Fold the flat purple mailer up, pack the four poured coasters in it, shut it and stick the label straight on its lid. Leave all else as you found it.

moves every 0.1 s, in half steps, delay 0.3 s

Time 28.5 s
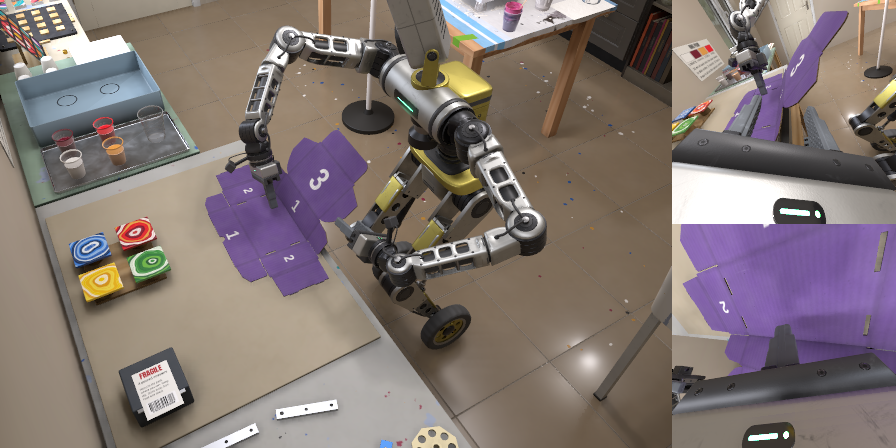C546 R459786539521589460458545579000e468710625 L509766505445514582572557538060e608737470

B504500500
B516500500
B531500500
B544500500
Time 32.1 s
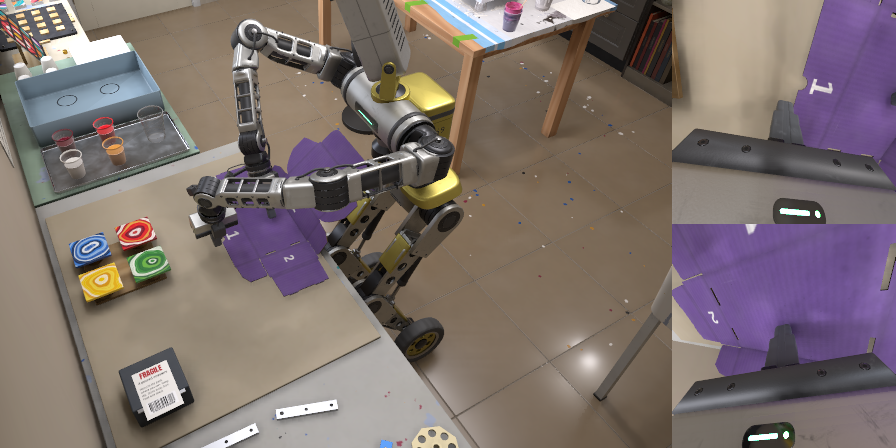C546 R458794538522589460458546578000e443700616 L422789509493599513588500547000e498723489

hold
hold
hold
L499518504491502496500
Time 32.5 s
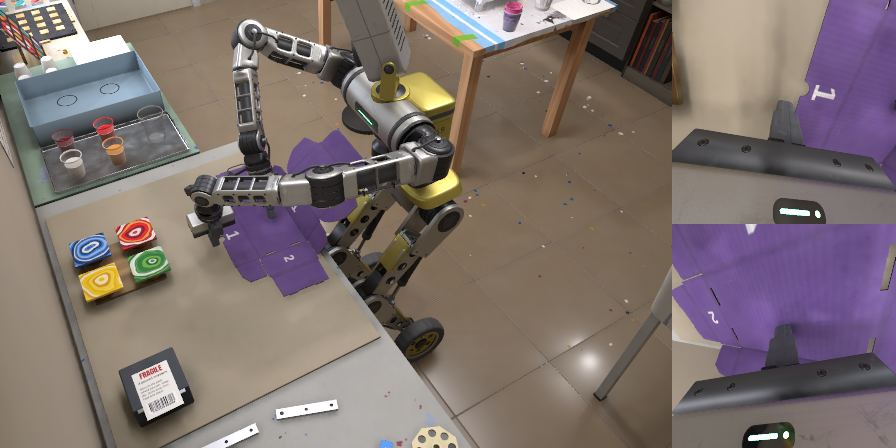C546 R458794538521589460458546578000e443700616 L422790509493599512588500547000e496724493

L500532508484502492500
L502530509487502493500
L503522503493500496500
L507512504
L511506507
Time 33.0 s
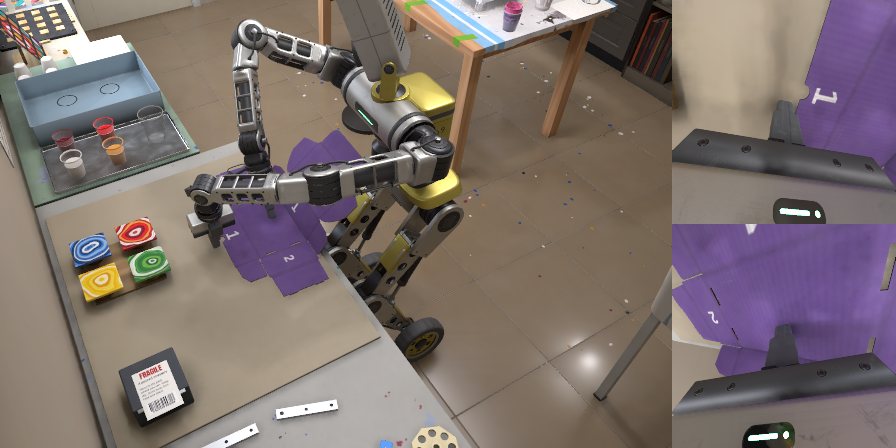C546 R458794538521589460458546578000e443700616 L422793510497600506589500546000e494726497

L515506508
L516504508
L511496507
L507488504
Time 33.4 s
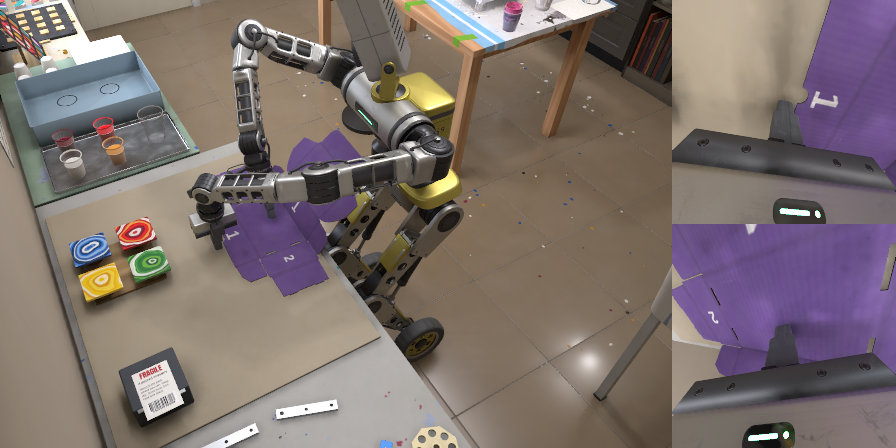C546 R458794538521589460458546578000e443700616 L423795511498600502589501546000e494726498

L507480506504502499500
L509478506506502500500
L511474507508500500500
L514470510508500500500
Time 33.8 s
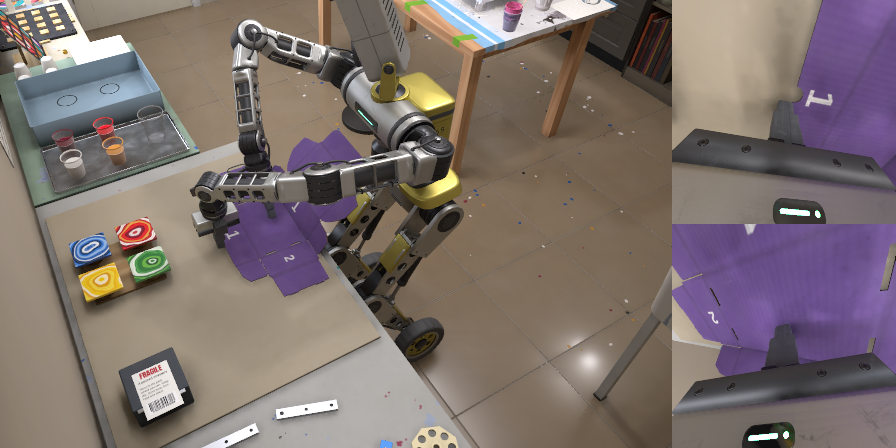C546 R458794538522589460458546578000e443700616 L424795511497600502589501546000e495724496

L518470511510502502500
L519472513512502503500
L521476514512500503500
L523480514514502503500e524478471
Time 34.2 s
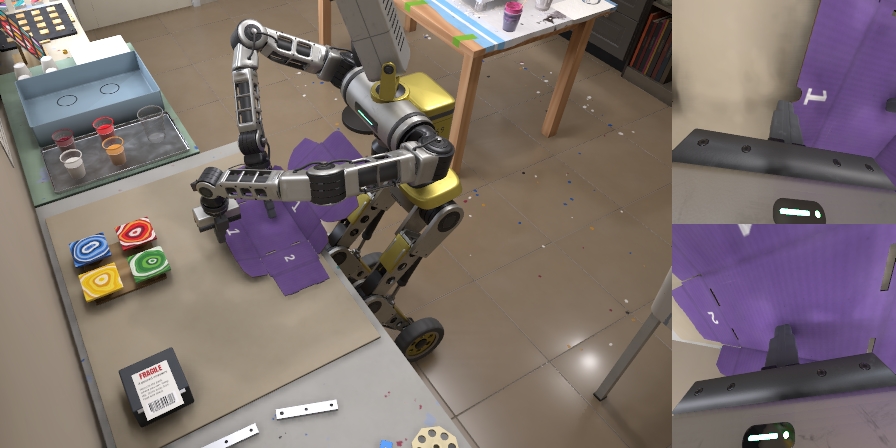C546 R458794538522589460458546578000e443700616 L426789512495600506589501546000e497721492

L528486513516502504500e530484464
L534492511517502504500
L539500508519502505500
L544508505519502505500
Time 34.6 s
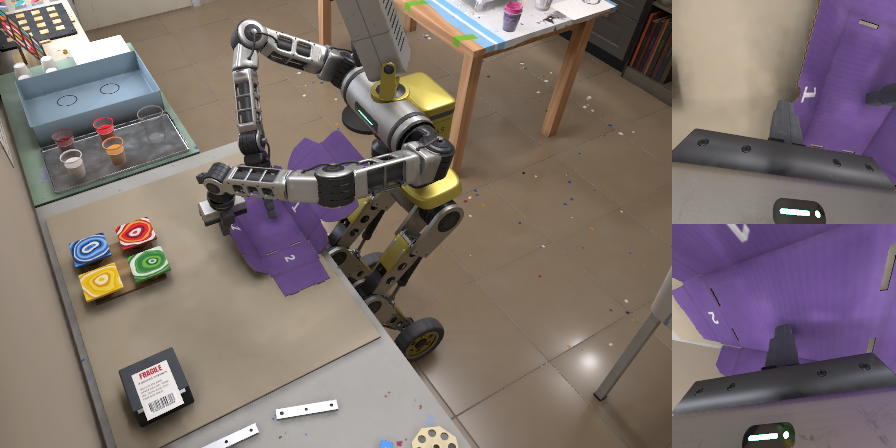C546 R458794538522589460458546578000e443700616 L429784514491599512588502547000e502716485

L548508506521502505500
L548502506521502507500
L543504509519500507500
L540510514517500506500
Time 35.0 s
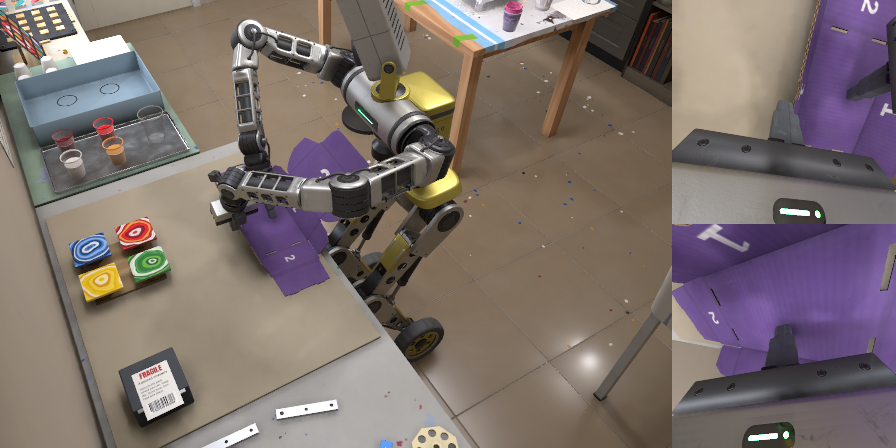C546 R458794538522589460458546578000e443700616 L436781516484595527589501546000e511716475

L539518516513502505500
L535524515510502502500
L523520508
L506508500502500499500
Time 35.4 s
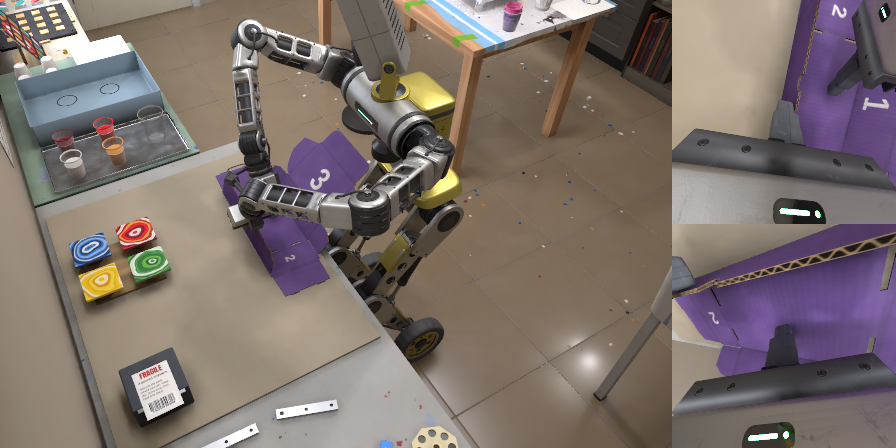C546 R458794538522589460458546578000e443700616 L445782518478589540589501546000e521719466

L486490484504500499500
L465476466508500502500
L452478453513502505500
L449486442518502509500
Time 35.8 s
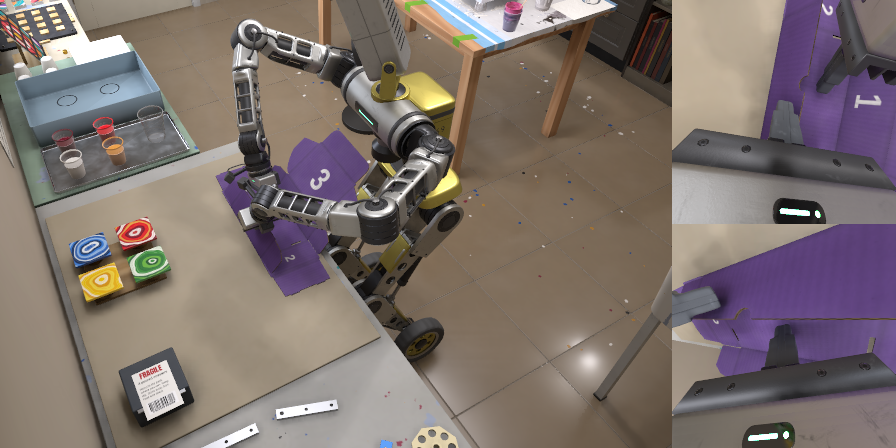C546 R458794538522589460458546578000e443700616 L449784520476586545589501546000e525721464

L466494431527500515500
L486500424536498520500
L504510420537498518500
L517520424530500512500
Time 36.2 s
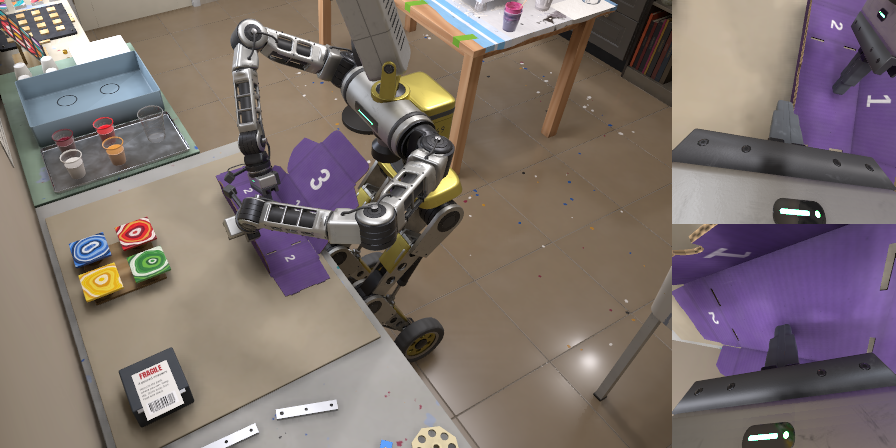C546 R458794538522589460458546578000e443700615 L440780510473580553589500545000e524726464

L532526430519500505500e532526489
L540524440508500500500e530510489
L528516464
hold
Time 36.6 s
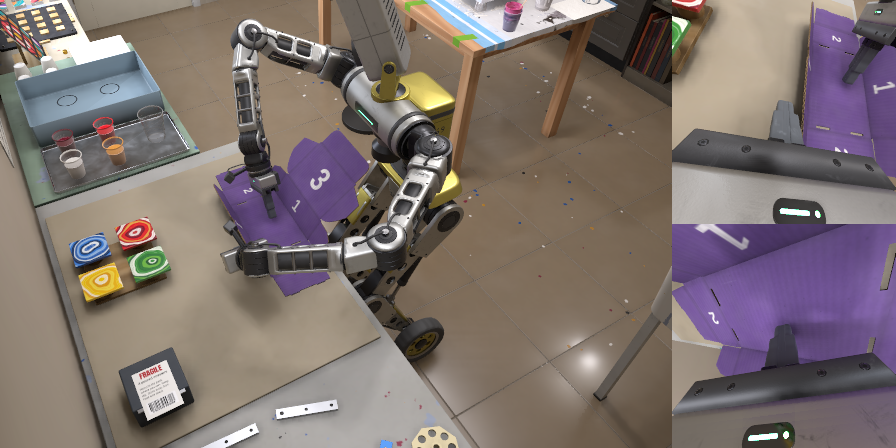C546 R458794538522589460458546578000e443700616 L439781496465563570589499546000e531739460

L500502500
hold
hold
hold
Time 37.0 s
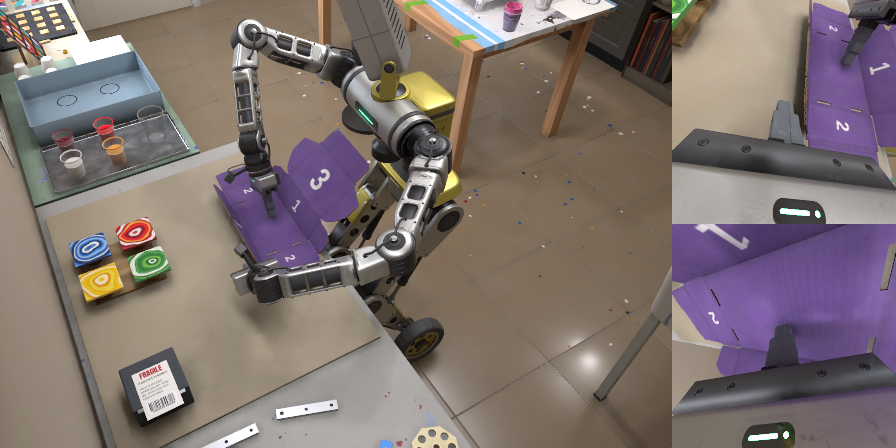C546 R458794538522589460458546578000e443700615 L446785485464558573589497546000e535741459

R498506500 L522500512
R498504500 L545500524
L557500527502498500500
L551500527502498500540
L525500525504500501540
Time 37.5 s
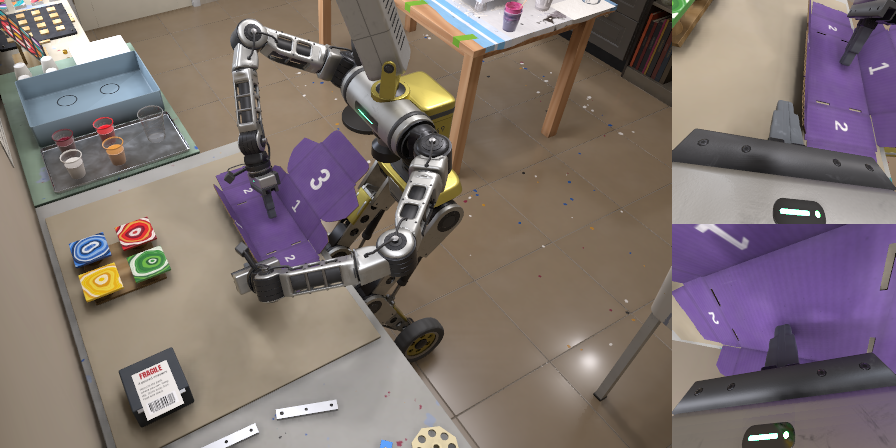C546 R458794538522589460458546578000e443699615 L448785486464558573589497546000e537740458

L494500525507500504540
L477500535513500505534
L470502544518500509500
L467500549524500512500
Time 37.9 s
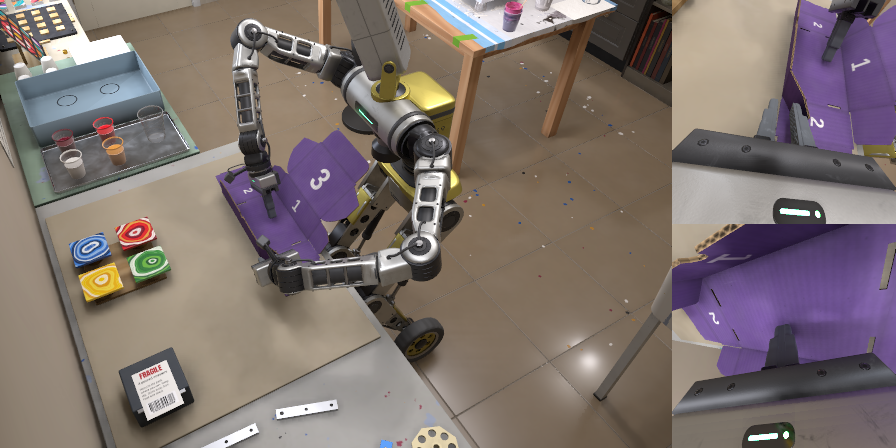C546 R458794538522589460458546578000e443699615 L457785492463557574588497547033e548740455

L465502549525500515480
L470500544526498513500
L481500534522498512464
L493500521515498508500
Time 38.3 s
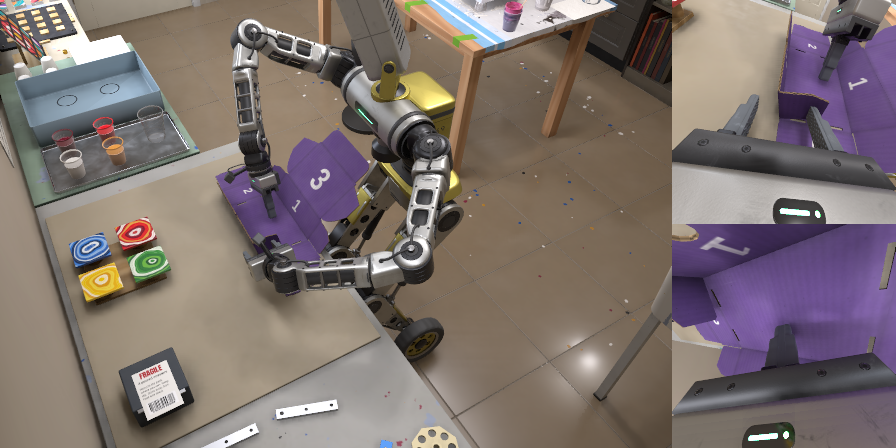C546 R458794538522589460458546578000e443699615 L451785501460544580589496546067e544746457

L499500512507500504490e502504500
L504500507502500500487
L507500506500500500500
R498506500 L505500503
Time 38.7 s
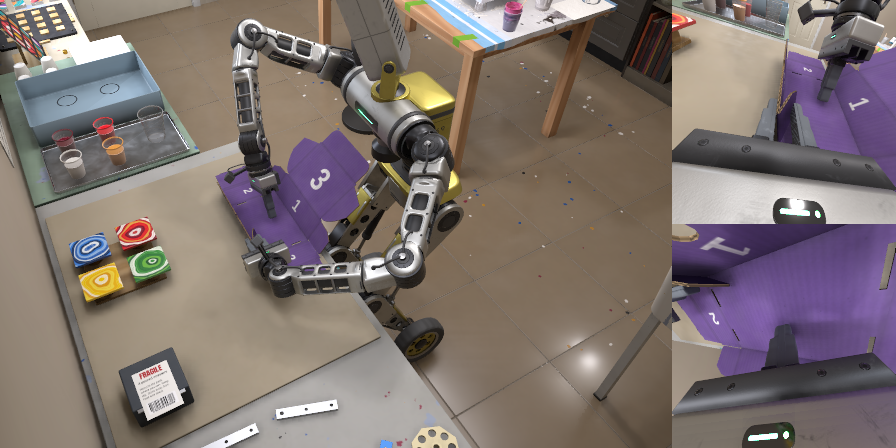C546 R458794538522589460458546579000e443699615 L447785508456528585589497546020e542753459

L501500502500500500522
L499502498
L496502493496500499540
L500502484491500496527
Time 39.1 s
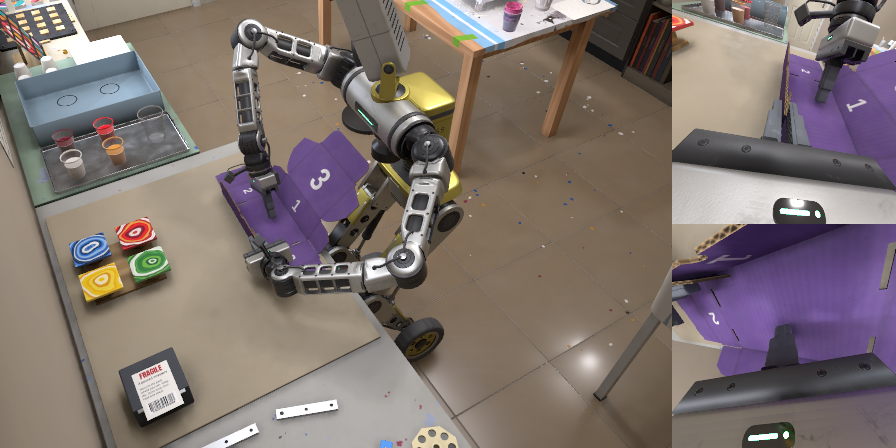C546 R458794538522589460458546578000e443699616 L448785510456526586588497547008e542753459

L508500475484500492514
L518500461476500488500
L527502449473500485483
L545500437471502482500
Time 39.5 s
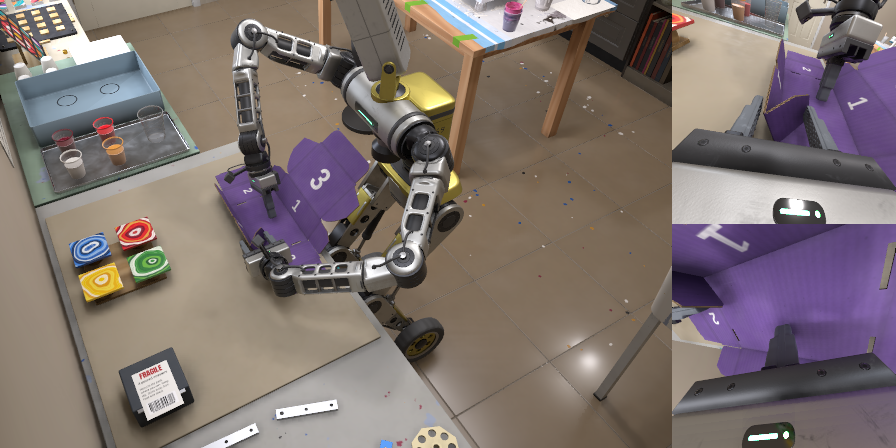C546 R458794538522589460458546578000e443700616 L448785508457529585589497546057e542751459

L562500433471502484494
L577500458478502490500
L587502489486500497500
L590500511491500502500
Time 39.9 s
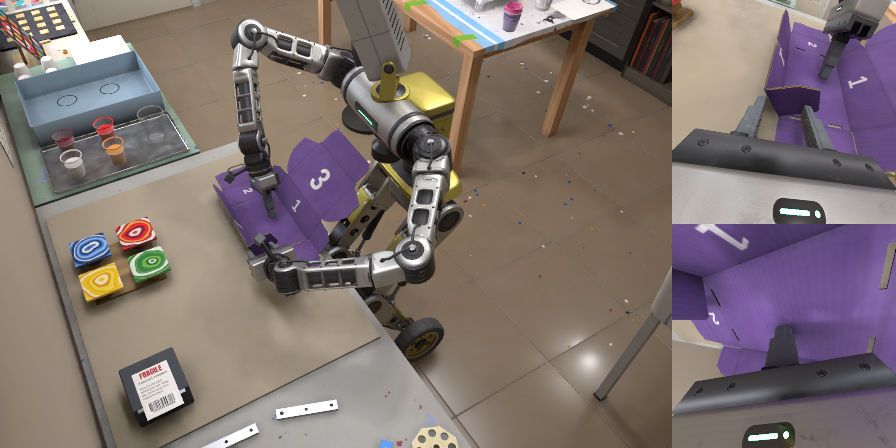C546 R458794538522589460458546578000e443700616 L455785497461550577588496547050e547743455

L592500521495502503500
L593500526497502503500
L590502529497500503500
L581502539499500504500
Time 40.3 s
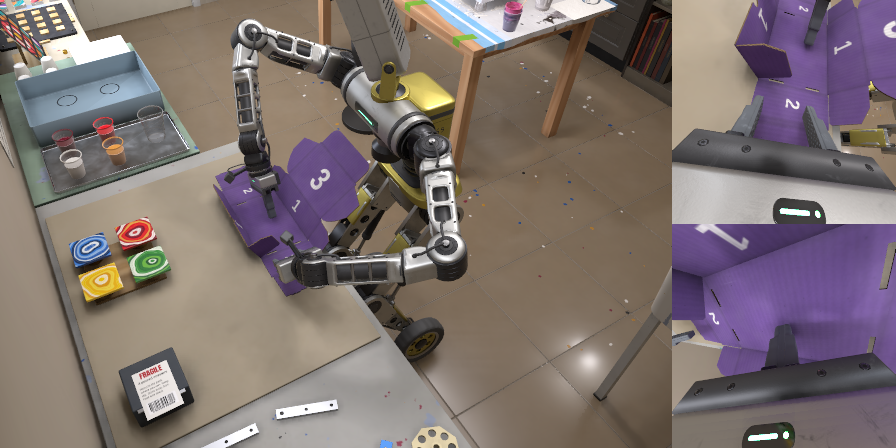C546 R458794538522589460458546578000e443700616 L473785493463561570588500547056e565737453

L563502553505502503500
L519502571515502508500
L474500584522502512500
L455500588526502513500e442522483
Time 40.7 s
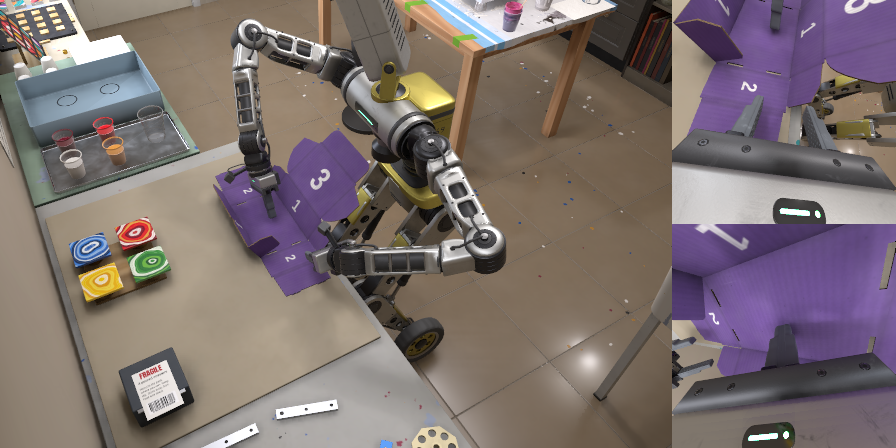C546 R458794538522589460458546578000e443700616 L493785500461561569588504547056e585734456

L453500581526500513478e431524487
L458500545518500509500
L464500505509500504460
L470498488
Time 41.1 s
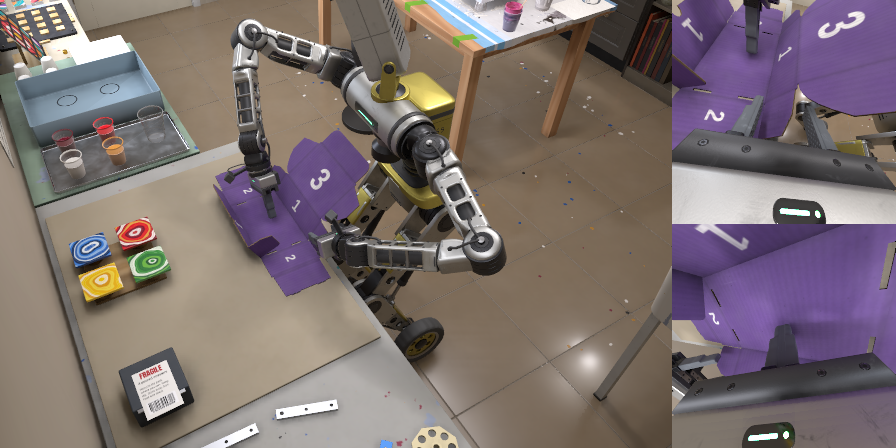C546 R458794538522589460458546578000e443700616 L491785518458547577589504546056e580737455

L476500488500500500485
L485500492
L500502498
hold
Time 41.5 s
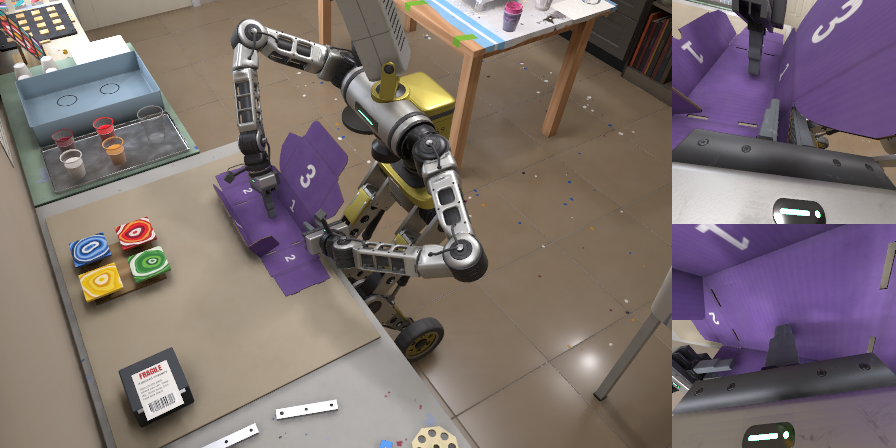C546 R458794538522589460458546578000e443700616 L484785522456538581589504546015e572740454

hold
hold
R482464512495500497500
R465422524487498495500
R455406530480492497500
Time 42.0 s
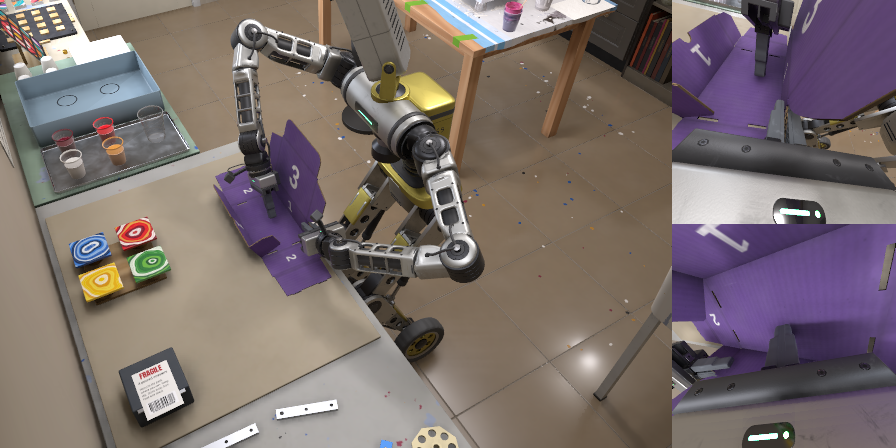C546 R458794538522589460458546578000e443700616 L482785521455539581588504547002e571741454

R452416527479484501500
R446444519477472511500
R441472514474464522500
R440490509475460527500
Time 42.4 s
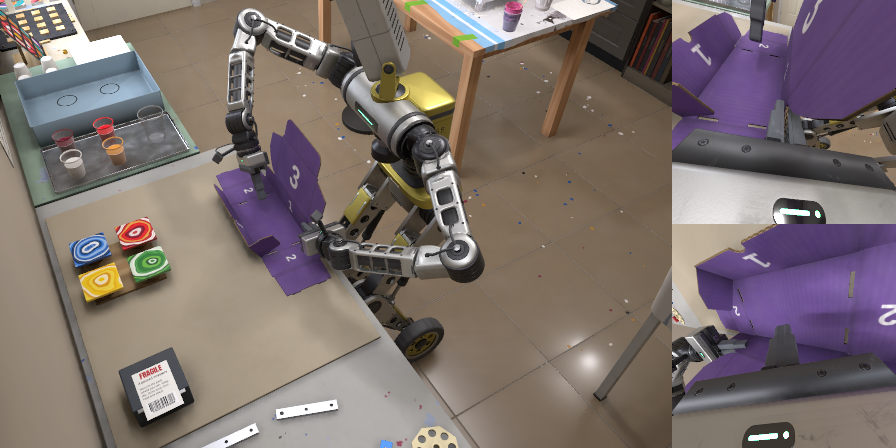C546 R450778543525584451456555571000e442700632 L482785521456538581588504547002e571741454

R441496506476458529500
R441498504474458528500
R443498506474458528500
R444498508476458529500
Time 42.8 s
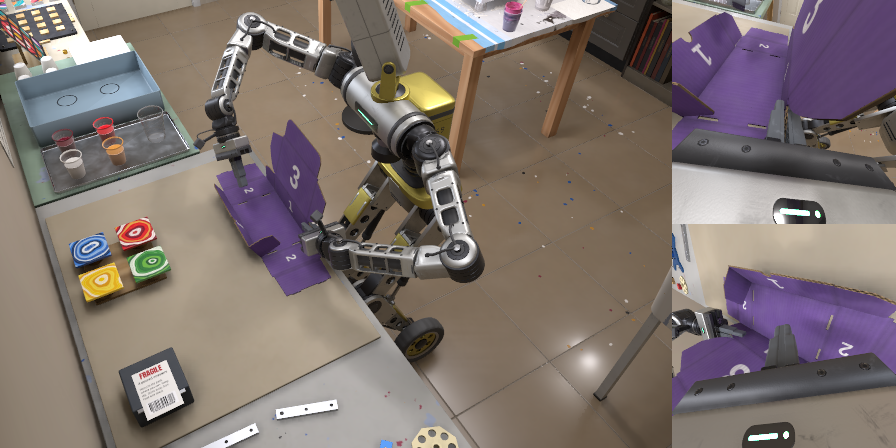C546 R439772546527578444434557548000e441710644 L482785521456538581588504547002e571741454

R445496507476458531500
R445498507474458530500
R447502507474458528500
R452514508472458528500e492532482
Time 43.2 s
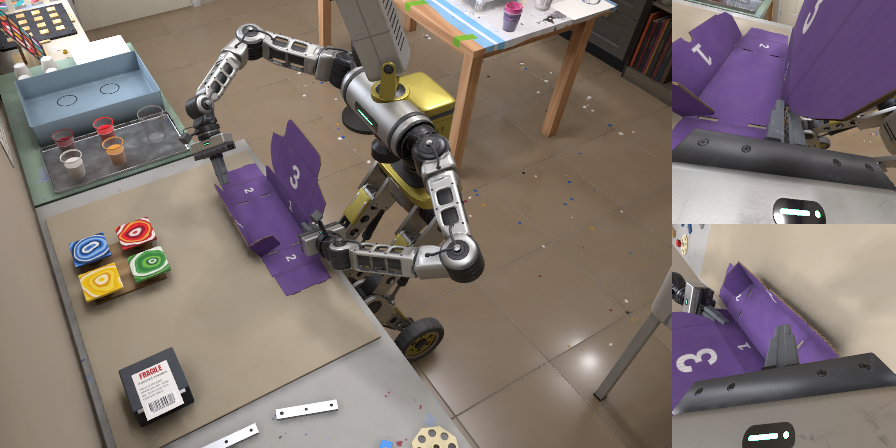C546 R425771547530573438411544509000e439719646 L482785521456538581588504547002e571741454

R458530512470460528500
R471558517467464525500
R488578522468468521500
R516554525479480511500
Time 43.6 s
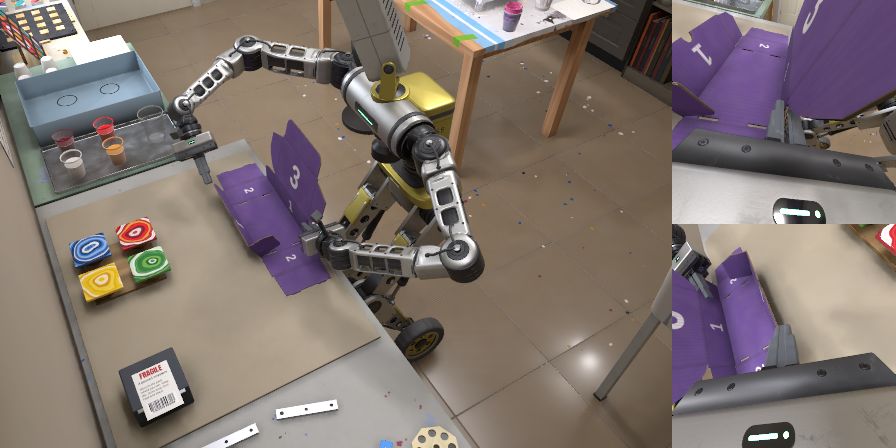C546 R415772549535567435406525476000e437727643 L482785521456538581588504547002e571741454

R543516525
R553498526
R552496524500500500540
R534498503496500499540
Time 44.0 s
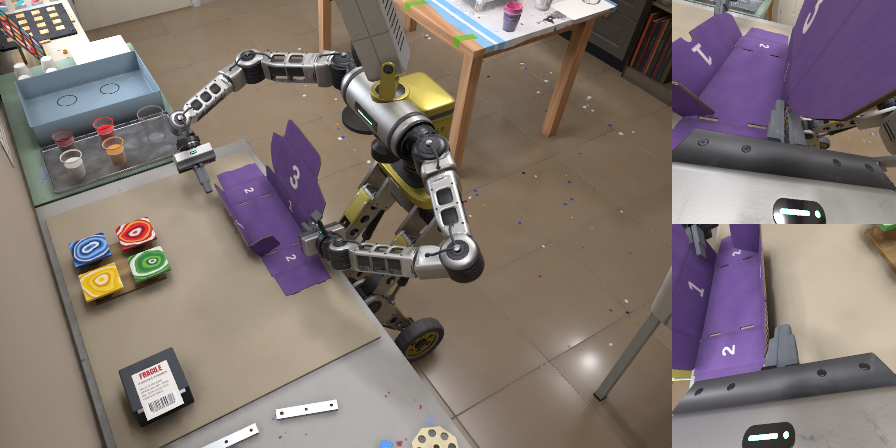C546 R414785554541557429412504452000e438738644 L482785521456538581588504546002e571741454

R519502480493500496540
R516502461487500493534 L498502500
R521500450484500490500e494518476
R525500444478500488500e493524471
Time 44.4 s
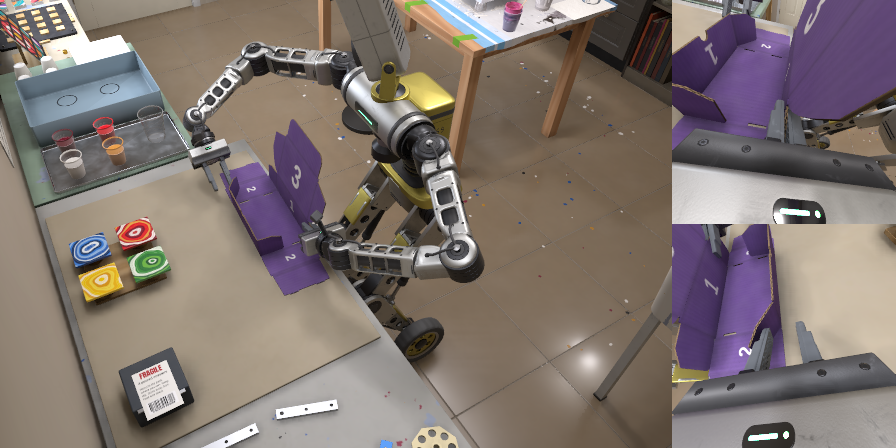C546 R423785557541556428412503452042e441738654 L482785521456538581589504546003e571741454

R523500444473502485480
R520502454475502485500
R517500465478502488460
R513500481485502492472
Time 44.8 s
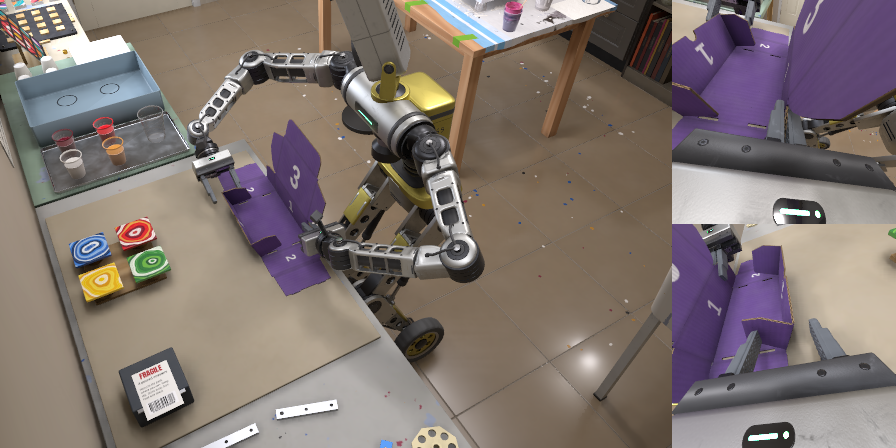C546 R427785546545541421413503452068e440742649 L482785521456539581588504547002e571741454

R510500492493500496481
R510500501
R503500503
R503500503
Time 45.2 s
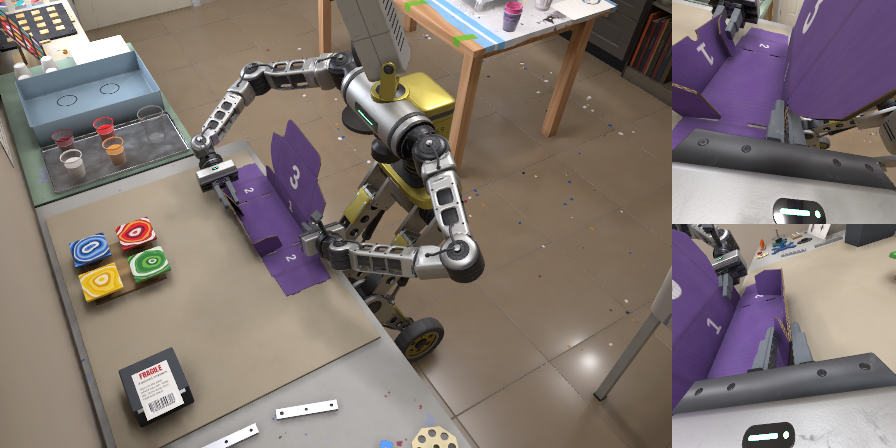C546 R430785540547527416412504452020e441750645 L482785521456538581588504547002e571741454

R502500500500502500522
R496500499
R490500499501500502540
R488500507509500506526
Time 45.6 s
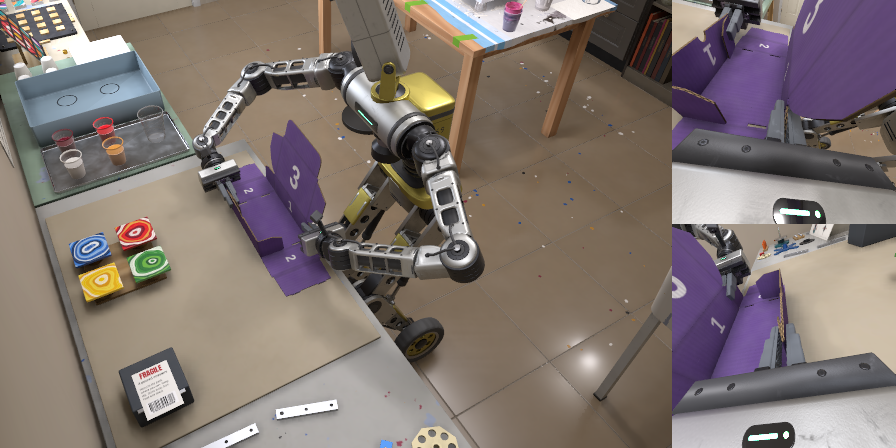C546 R432785540548526416413504452008e441750646 L482785521456539581588504547002e571741454

R484500521516500510514
R478500536522500512500
R473500551527500515483
R473500574531498516500
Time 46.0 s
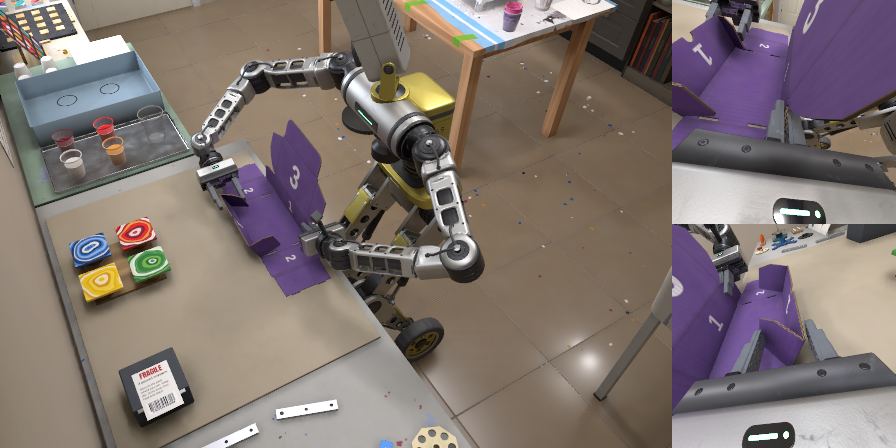C546 R430785541547531417412503452067e441749646 L482785521455539581588504547002e571741454

R479500592529498516460
R503500594521500514460
R531500588512500511480e536472575
R550500581504500509500e548478580
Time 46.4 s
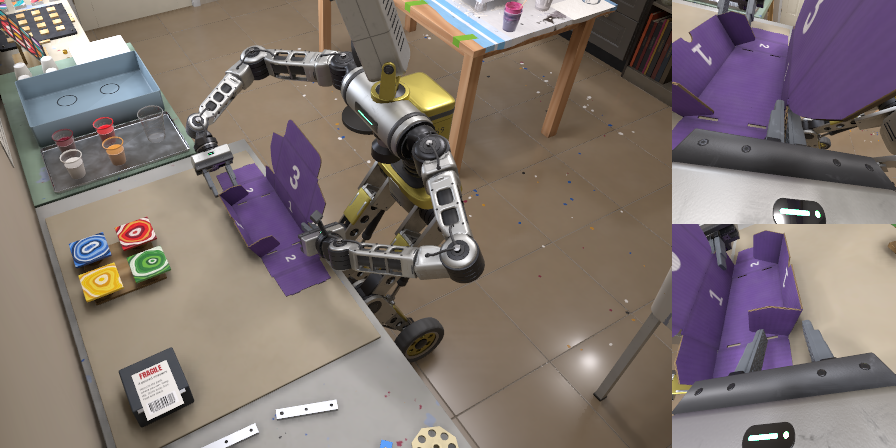C546 R425785555542553426412503452036e441740652 L482785521456539581588504547002e571741454

R561500575498498508500
R569500569497498505500
R575502562499500504500
R581502556
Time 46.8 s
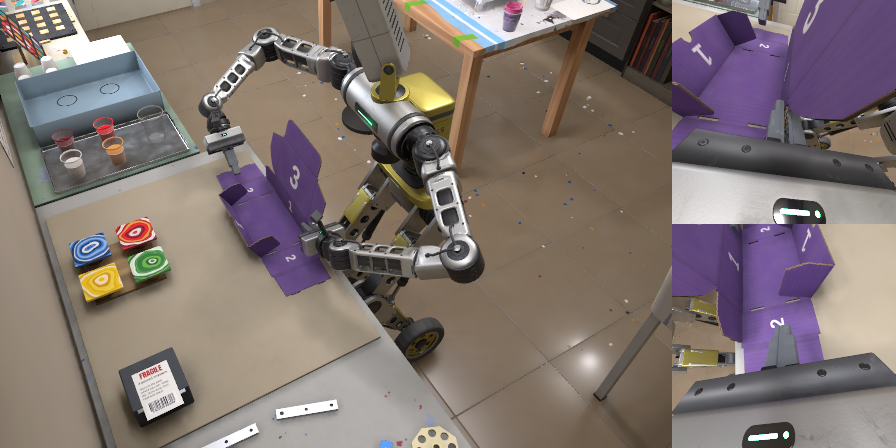C546 R432785574537561430412499453000e449734669 L482785521456539581588504547002e571741454

R579502545
R549502525
R515502508
R500500500
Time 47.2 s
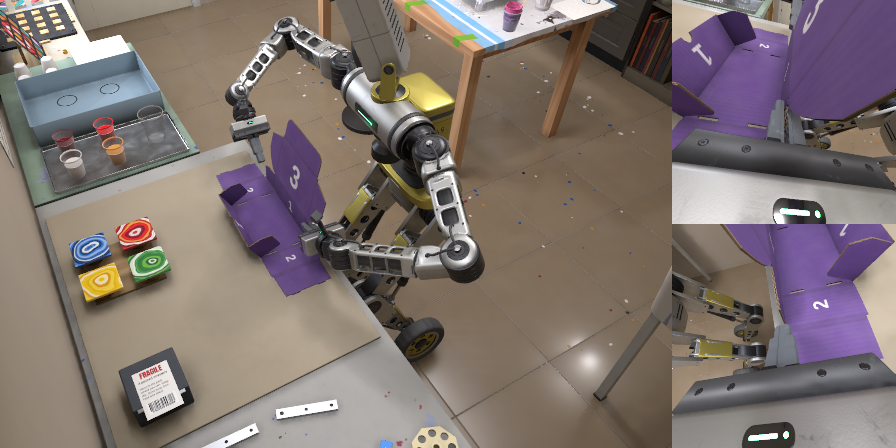C546 R449785588535562430412496453000e465733685 L482785521456539581588504547002e571741454

hold
hold
R509500480
R521500460498500500500
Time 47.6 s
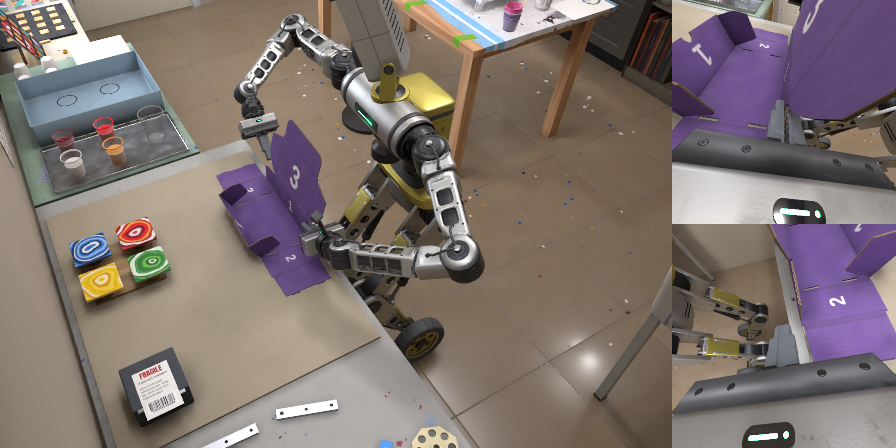C546 R453785590536562430412496452000e470733688 L482785521456539581588504547002e571741454

R523500450497502497500
R517500451493502496500
R490500458493500496500
R466498464496500499533
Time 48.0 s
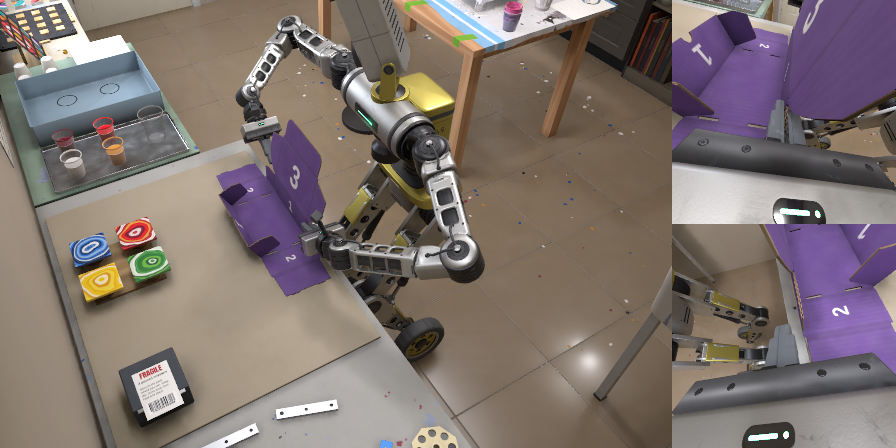C546 R456785585536561430412496452000e467733687 L482785521456539581588504547002e571741454

R475498467494500499500
R500498469491500496540e479502478
R517500465487500493525e482504481
R528500456484500492500 L501502502
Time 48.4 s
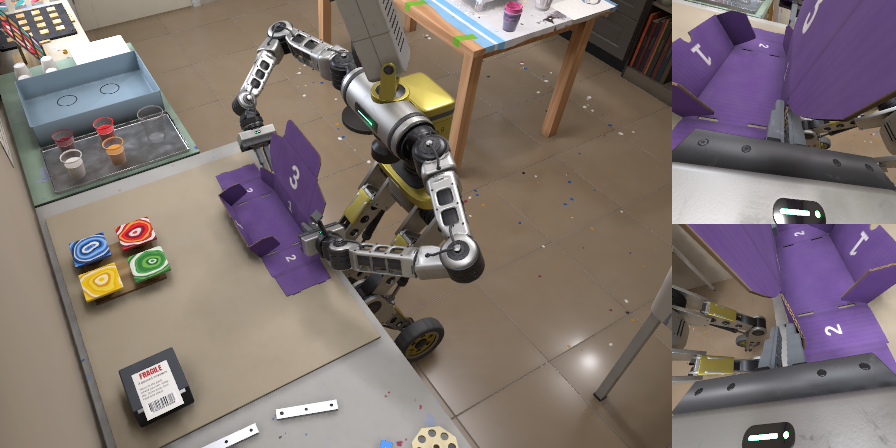C546 R454785576537558427412497453009e460735681 L482785521455539581588504547002e571741454

R535502451478498488500
R536500449475498485480
R528500456474500487500
R519500468478500488473
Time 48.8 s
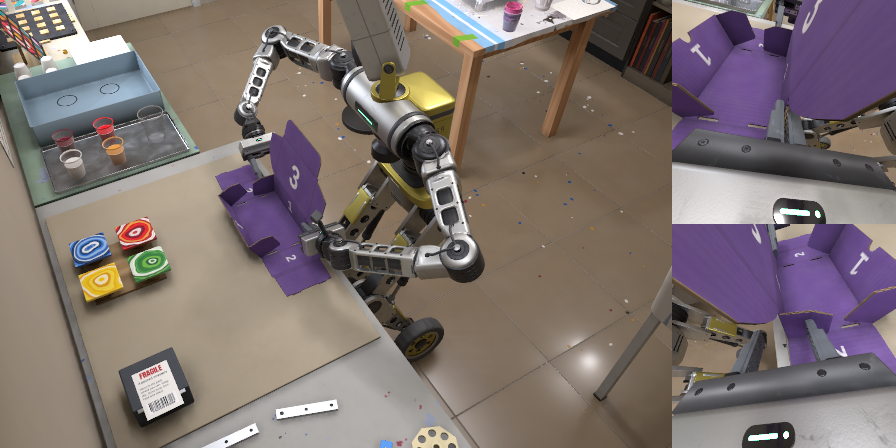C546 R458785566540546421412496453058e456736676 L482785521456539581588504547003e571740454

R511500482485498492500
R506500491493498496488
R501500496
R497500495500500500497
